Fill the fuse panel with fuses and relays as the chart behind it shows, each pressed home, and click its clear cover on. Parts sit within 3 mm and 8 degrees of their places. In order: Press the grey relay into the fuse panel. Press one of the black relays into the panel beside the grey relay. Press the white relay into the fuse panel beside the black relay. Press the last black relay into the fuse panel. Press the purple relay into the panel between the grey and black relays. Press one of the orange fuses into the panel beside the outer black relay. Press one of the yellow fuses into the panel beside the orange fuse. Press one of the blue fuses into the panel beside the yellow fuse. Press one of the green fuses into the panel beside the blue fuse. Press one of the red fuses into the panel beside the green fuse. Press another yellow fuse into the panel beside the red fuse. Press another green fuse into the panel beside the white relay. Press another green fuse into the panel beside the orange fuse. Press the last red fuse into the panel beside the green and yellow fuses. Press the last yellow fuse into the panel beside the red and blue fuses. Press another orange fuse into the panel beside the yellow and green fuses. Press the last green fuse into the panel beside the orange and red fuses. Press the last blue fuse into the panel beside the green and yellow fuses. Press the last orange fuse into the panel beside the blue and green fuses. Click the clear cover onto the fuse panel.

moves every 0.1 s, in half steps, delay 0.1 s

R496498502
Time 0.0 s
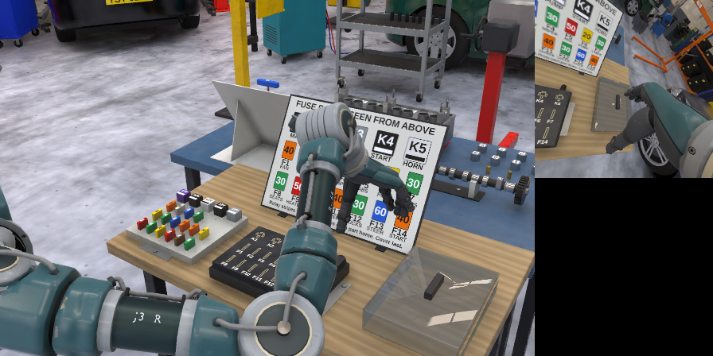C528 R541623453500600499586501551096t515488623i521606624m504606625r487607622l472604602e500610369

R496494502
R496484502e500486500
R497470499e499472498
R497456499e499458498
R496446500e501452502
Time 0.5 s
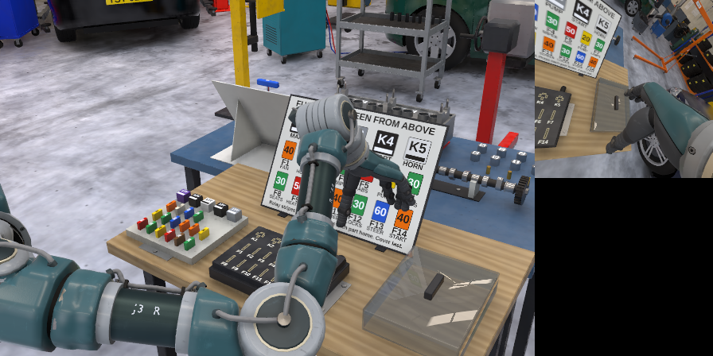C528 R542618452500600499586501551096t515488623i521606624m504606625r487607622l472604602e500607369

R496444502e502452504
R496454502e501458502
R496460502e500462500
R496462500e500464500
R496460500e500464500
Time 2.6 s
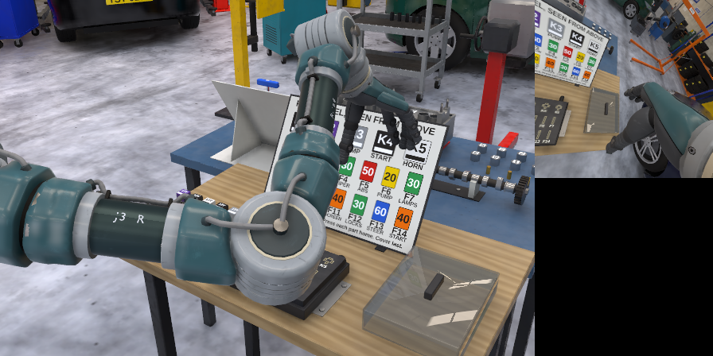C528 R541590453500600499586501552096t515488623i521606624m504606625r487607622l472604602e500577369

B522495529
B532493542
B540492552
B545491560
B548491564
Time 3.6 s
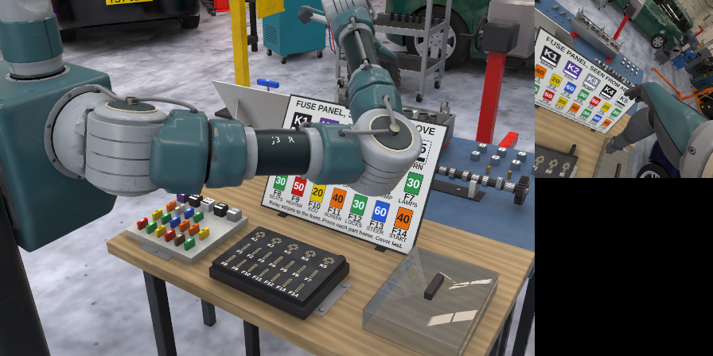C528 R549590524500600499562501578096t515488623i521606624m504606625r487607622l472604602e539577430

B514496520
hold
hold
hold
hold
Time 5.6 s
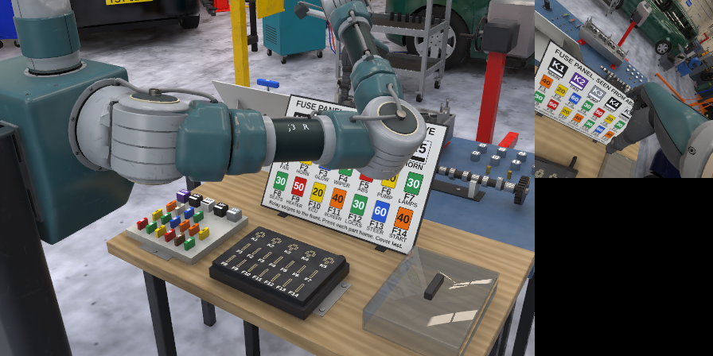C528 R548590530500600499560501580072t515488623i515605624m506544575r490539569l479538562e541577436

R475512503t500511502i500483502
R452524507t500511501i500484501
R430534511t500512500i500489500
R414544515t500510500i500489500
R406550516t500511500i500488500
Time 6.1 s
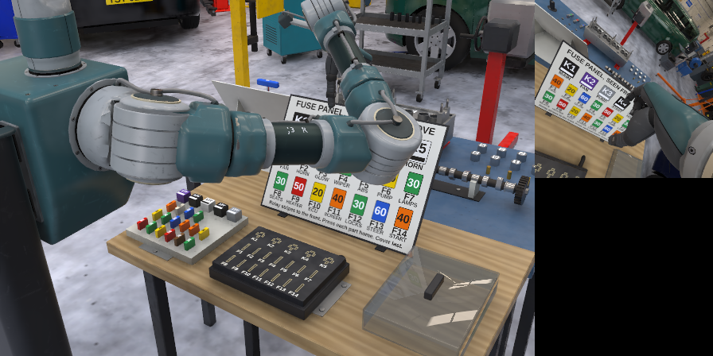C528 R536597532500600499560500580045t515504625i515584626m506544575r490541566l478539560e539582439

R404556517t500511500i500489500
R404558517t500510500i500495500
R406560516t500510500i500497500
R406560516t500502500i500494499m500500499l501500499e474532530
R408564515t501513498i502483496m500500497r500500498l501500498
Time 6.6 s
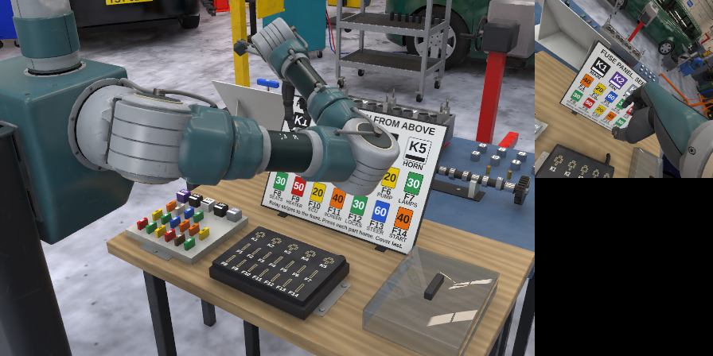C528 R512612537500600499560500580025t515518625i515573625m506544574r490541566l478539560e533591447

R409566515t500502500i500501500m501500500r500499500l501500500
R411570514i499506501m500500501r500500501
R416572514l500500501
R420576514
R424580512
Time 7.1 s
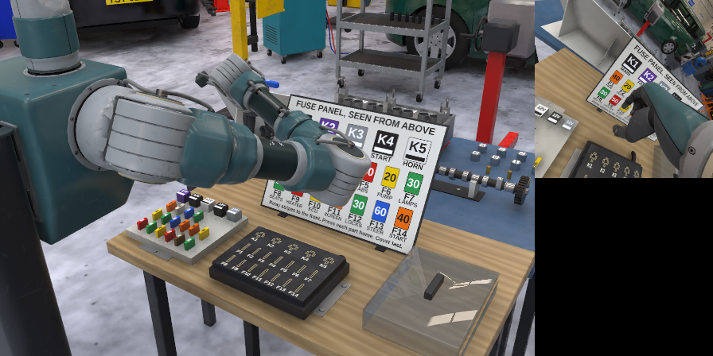C528 R493628540500600499560500580023t515520625i515573625m506544574r490540566l479539560e525599454

R430584511e461540516
R436590511e461538512
R445590511503498501500e463538507
R457586507e467538500
R470576503e474532497
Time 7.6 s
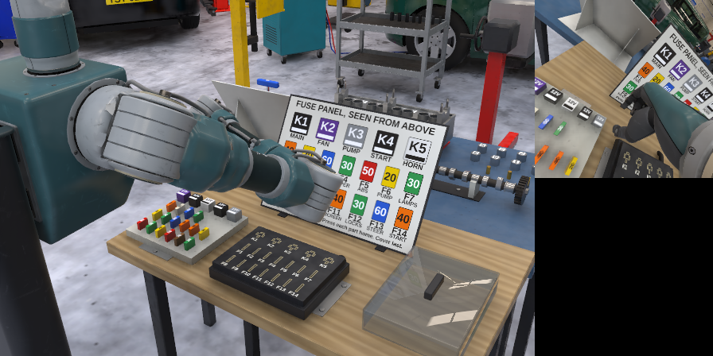C528 R476652543500600500559500581024t515520625i515574625m506544574r490540566l479539560e513611457

R482564500e480524496
R491548500
R496532500
R496518502
hold
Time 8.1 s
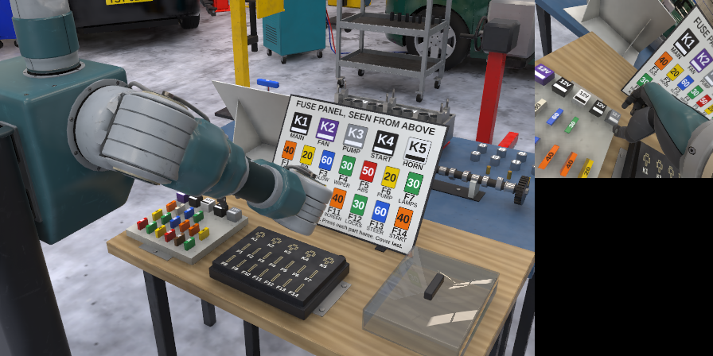C528 R474663544500600500559500581024t515520625i515574625m506544574r490540566l479539560e510616456

R497502499
hold
hold
R497500499
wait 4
R495498498
hold
hold
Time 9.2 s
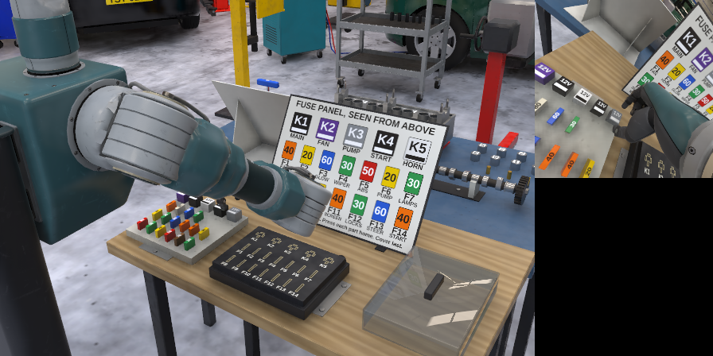C528 R474664543500600500559500581024t515520625i515574625m506544574r490540566l479539560e510616456

hold
R499510503
R501520506
R501532506
R499534503
R497528499
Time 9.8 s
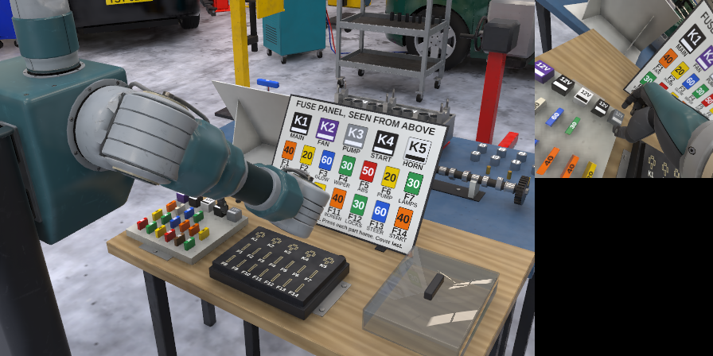C528 R474668544500600500559500581024t515520625i515574625m506544574r490540566l479539560e508618456

R497516499
R497508499
hold
hold
hold
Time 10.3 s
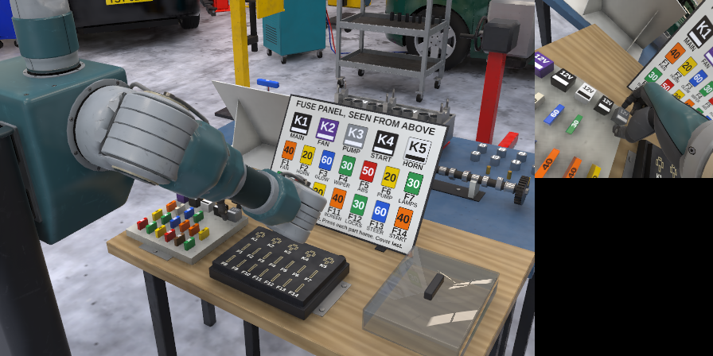C528 R474672544500600500559500581024t515520625i515574625m506544574r490540566l479539560e508619455

hold
R501502502t500507500i500495500
R504506503
Ri500495500
Rt500505500i500495500
R499498498t500505500i500495500
Rt500501500i500499500
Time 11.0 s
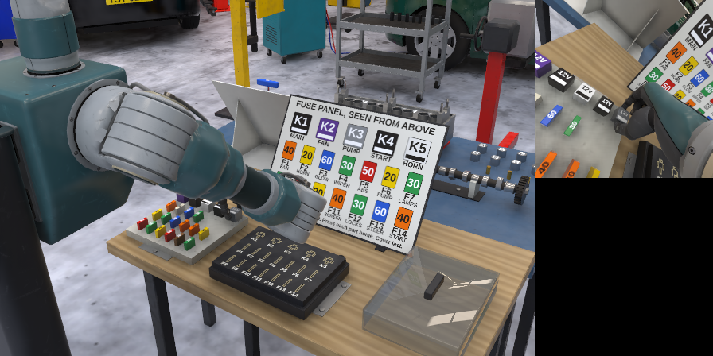C528 R475673545500600500559500581014t515527625i515568626m506544574r490540566l479539560e508619455

Rt500505498i501494498m500500499r500500499l500500499
R498498501t500510497i501489497m500500497r500500497l500500497
R498484501t501514496i502487496l501500497
R498464496m500500497r500500497e512484506
R511444481m500500497r500500497l501501497e529478495
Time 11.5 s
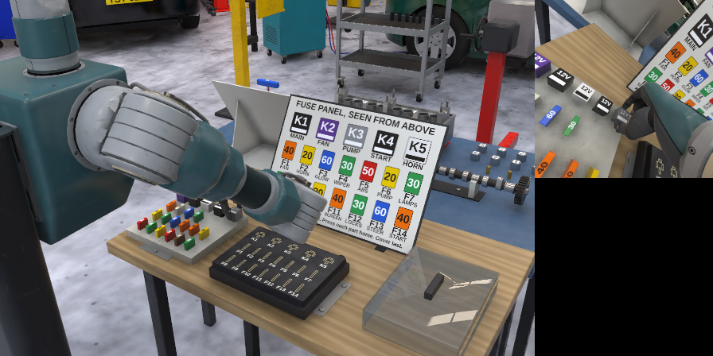C528 R475671545500600500559500581012t515528624i516566625m506544571r490540564l479539557e509617455

R527436463i501488497m500500497e542476477
R548448442m500500497r500500497l500500498e555482454
R558468426m500500497r500500497l500500498e560486431
R567488417e560488416
R568496414m500500497r500501497l500501498e556486409
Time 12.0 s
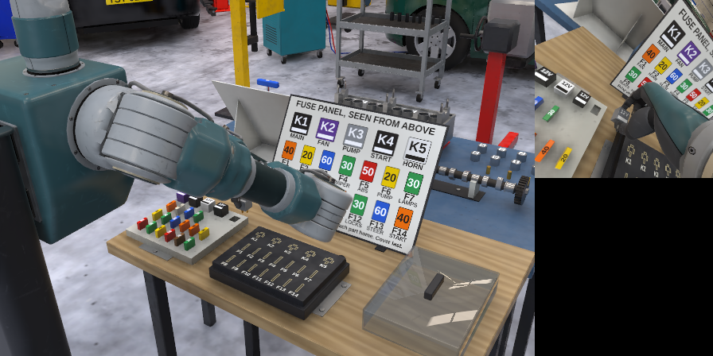C528 R484659534500600501559499581012t515529624i515566625m506544567r490540560l479539554e520614447

R568500414e553482406
R565500418e547476404
R559502423m500501498r499501499l500501499e538474409
R553504430e530474415
R544506444e523476432
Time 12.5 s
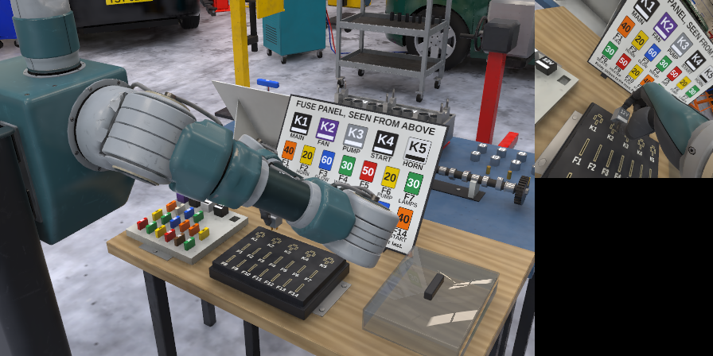C528 R503659511500600501559499581012t515529624i515566625m506544563r490541557l478541552e534608418

R535508457498502501500r500501499l500501499
R520510473
R508510485
R502508495
hold
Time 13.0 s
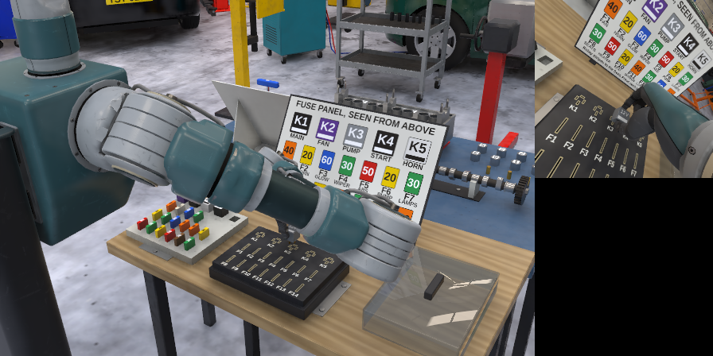C528 R510661503500600500559500580012t515529624i515566625m506545563r490542556l478542551e536605410

R497502499
hold
hold
hold
R497502499502498499500
R497506499
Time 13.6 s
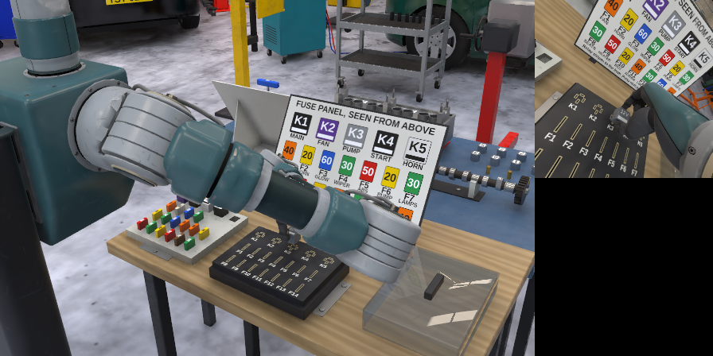C528 R510662503500600500559500580012t515529624i515566625m506545563r490542556l478542551e536605410

R499510498
R497510499502500499500
R497510499
R497510499
R498506501
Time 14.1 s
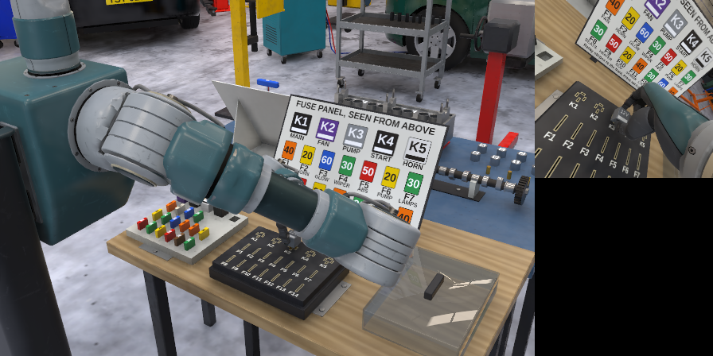C528 R510664503500600501559499581012t515529624i515566625m506545563r490542556l478542551e535606409

hold
hold
hold
R497504499t502522493i503479493m500500501r500500501l501499501
R497506499t504533486i506467486
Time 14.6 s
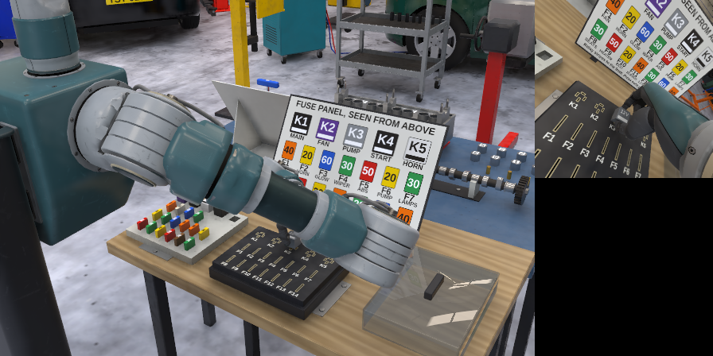C528 R510665503500600502559499581012t515529624i515567625m506545563r490542556l478542551e535606409

R497510499t505536484i507465484
R497512499r500501499
R497516499i507465483m500500499l500501499
R497520499t504535484
R496524497
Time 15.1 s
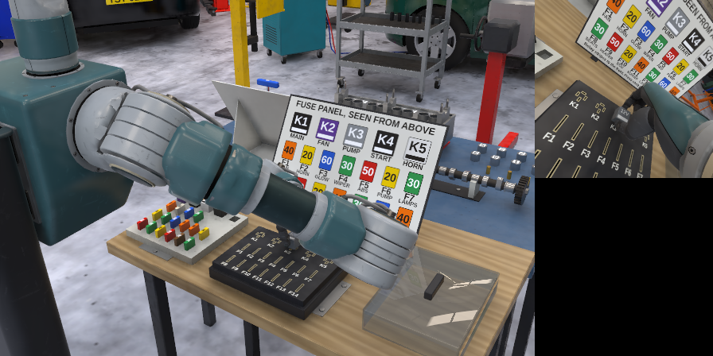C528 R510666503500600502559498581010t516530624i515566625m506545563r490543556l478542551e534607410

R498528496
R499526498
hold
hold
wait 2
R496512497t502519494i503481494
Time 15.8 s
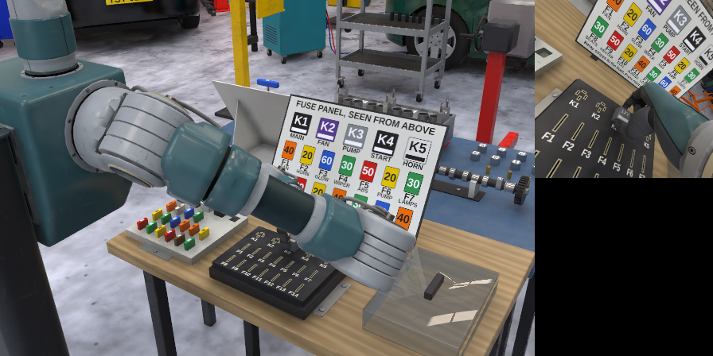C528 R510667503500600502559498581010t515530624i515566625m506545563r490543556l478542551e534608409

R495504498t501500500i500499500
R496500500t500499500i500501500
R496496500t500498500i500501500
R495480498t500499500i500501500
R492464502t500498500i500502500
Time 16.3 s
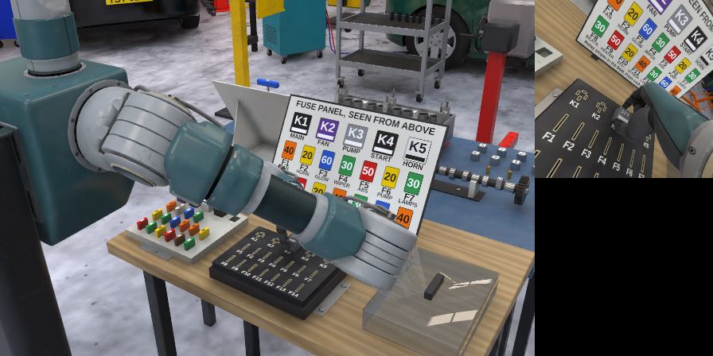C528 R510667503500600501559499581014t515527624i515569625m506545563r490543556l478542551e534608409

R473458526t500493500i500506500m500499504r500498504l500498503e502494537
R450464553m500499506r500499504l500499503e489510570
R429478574i500503500m500500506r500498507l501498506e474524594
R422492582497500499500i500499500m500500506l500500503e462530602
R420498583m500500506r500500503l500500503e453528605
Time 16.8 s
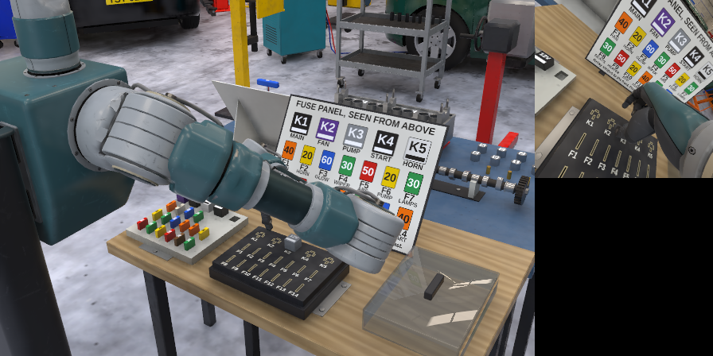C528 R498659516500600501559499581023t515521624i515574625m506544570r490541563l478540556e530611427

R420498583r500500502l500500502e448522600
R422498582r500500502e445516597
R422498582e438512594
R422502582r500500502l500500501e432508590
R422508582e427504584
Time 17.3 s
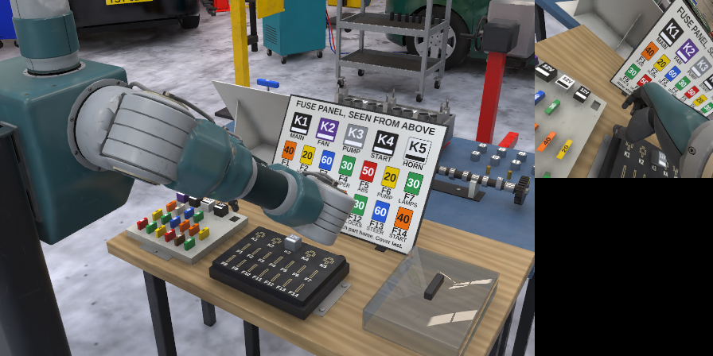C528 R478659537500600500559500581023t515520624i515573625m506544574r490541565l478540558e515615452

R428522572e430506571
R440534560l501499501e435508553
R463546538e452510530
R480548518
R495540503
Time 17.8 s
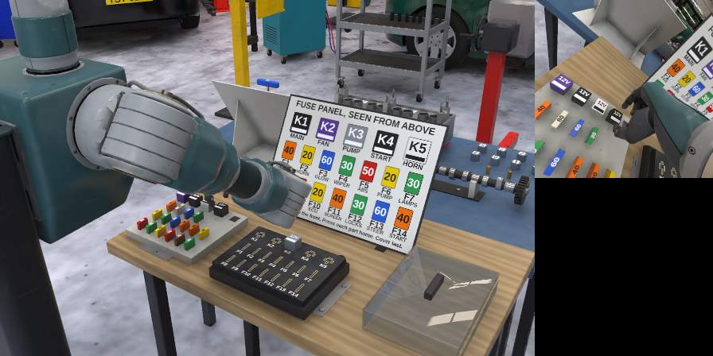C528 R466668551500600500559500581023t515520624i515573625m506544574r490541566l479539560e501617463

R497526499
R500514500
hold
hold
hold
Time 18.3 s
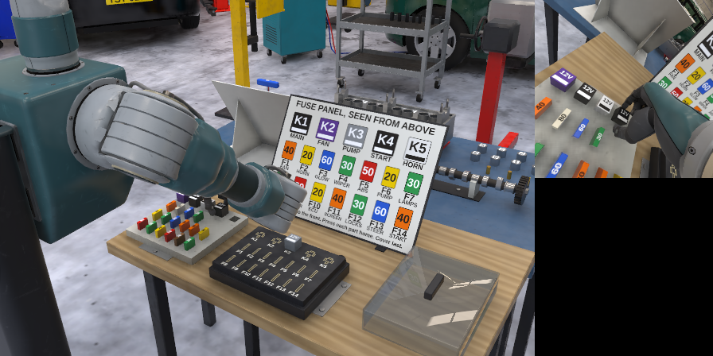C528 R466672551500600500559500581023t515520624i515573625m506544574r490541566l479539560e500618463

hold
R501502497t500504500i500495500
R504506498
Ri500495500
Rt500503500i500495500
Ri500495500
Rt500503500i500499500
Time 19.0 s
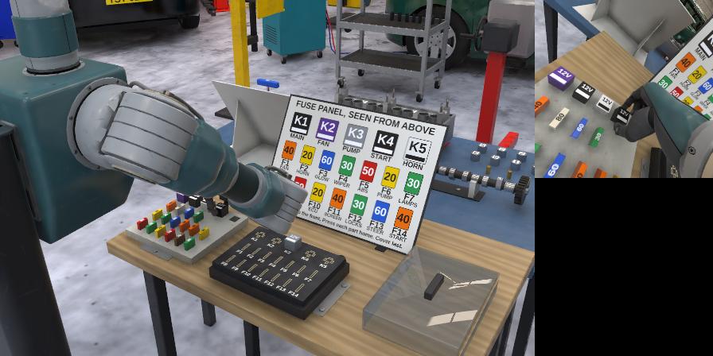C528 R466673551500600500559500581015t515525624i515567626m506544574r490541566l479539560e500618462

Rt500503501
R497496499
R497482499t500501500i501496499
R499462498t500505498i501491498m500500499r500500498l500500499
R509438487t501510497i502486497m500500497r500500497l500500497
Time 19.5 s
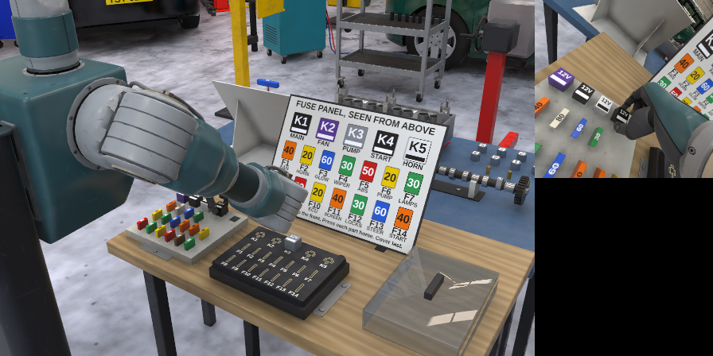C528 R466670551500600500559500581014t515526625i515566625m506544574r490541566l479539559e501617462

R524424471t501513497l501500497e544476490
R547432449t501513497i502488497m500500497r500500497e562478468
R563452432m500500497r500500497l501501498e570486447
R574476423m500500497l500500498e571492426
R576492417m500500497r500500497l500500498e569492416
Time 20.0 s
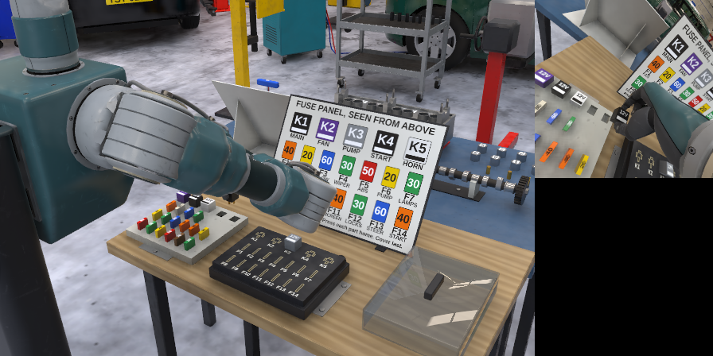C528 R477656540500600501559499581012t515527624i516565625m507544569r490541562l479540556e512614456

R578500416m500500497l500500498e565490409
R576500417m500500497r500500497l500501498e559486405
R574500418498500501500e554480403
R574500418m500500497r500501498l500501498e549474399
R576500417e544468397
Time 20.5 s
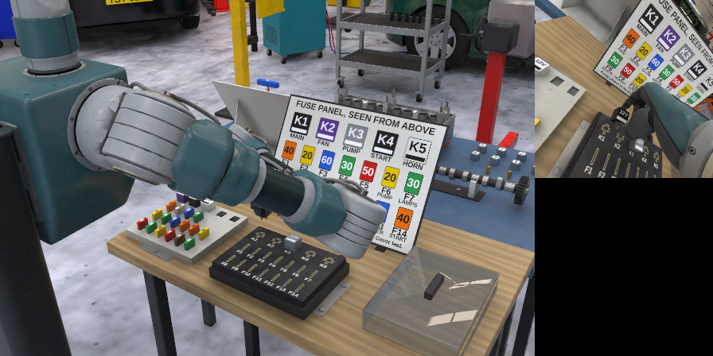C528 R499656517500600501559500581012t515527624i516565625m507544565r491541558l479540552e531609427

R575502420e539462395
R570504424t502513497m500501499r499501499l500501499
R561510433
R549518445
R536522460r500501499
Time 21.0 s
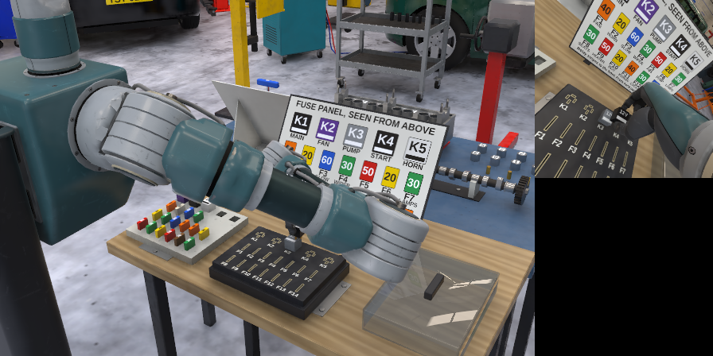C528 R516658499500600500559500581013t516527624i516565625m507545562r490542557l478542551e537601404

R520524477
R506520490
R498512496
R497504499500502500500
hold
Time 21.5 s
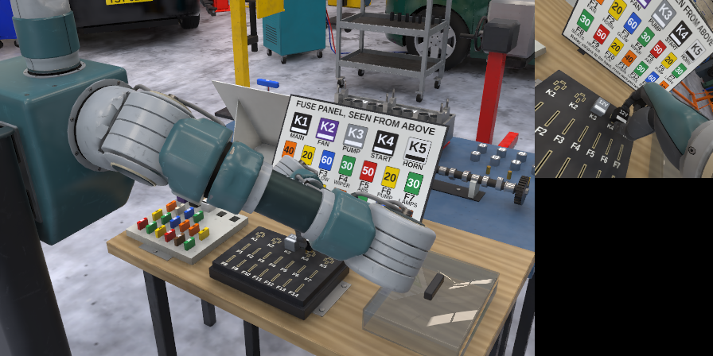C528 R519662496500600500559500581013t516527624i516565625m507545562r490543556l478542551e537601400

hold
hold
R501502502498502496500
R502506504496502495500
R502510504
R498510501
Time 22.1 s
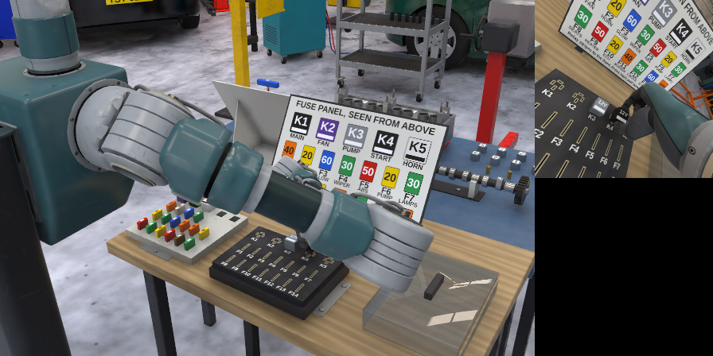C528 R520663496501600498560500580013t516527624i516565625m507545562r490543556l478542551e537601401

R497510499
R496510500
hold
hold
hold
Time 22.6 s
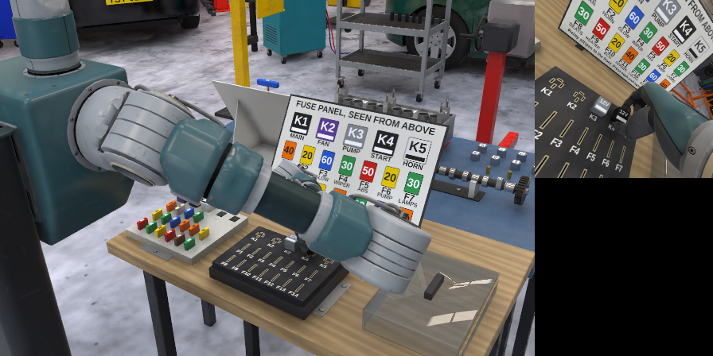C528 R520665496502600498560500580013t516527624i516565625m507545562r490543556l478542551e537603402

R497504499t502517495i502484495m500500501
R497506499t503528489i504474489r500500501l500500501
R497510499t504536484i506466484
R497512499
R496516497t504536484i507465483r500501499
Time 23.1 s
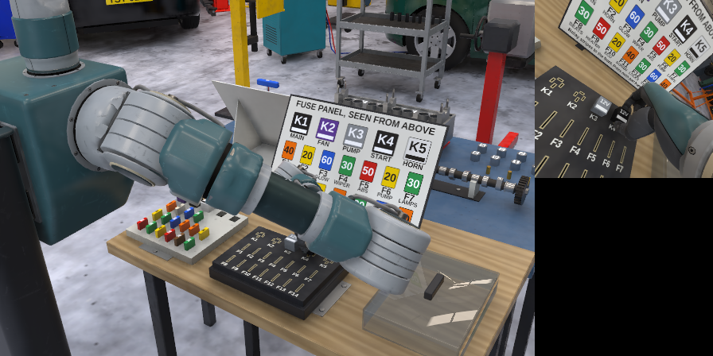C528 R520666496502600499560500580011t516529624i515565625m507545563r490543557l478542552e536603402

R496520497l500500499
R498524496m500500499
R498528496e498504501
R499526498e498502501
Re498504501
